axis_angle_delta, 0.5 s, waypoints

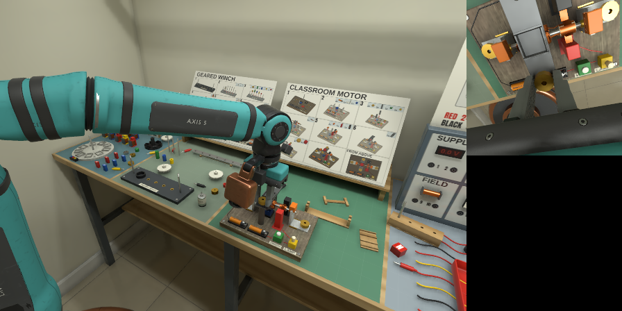R 437 -441 108, -1 0 -100, -35 -94 0, 25. Camera -124 -495 558, 85 21 -49, 25 -97 1

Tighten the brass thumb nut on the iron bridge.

position: 0.0 -0.1 0.0; rotation: 0.02 -0.01 1.00 23.4; gripper: 4.0
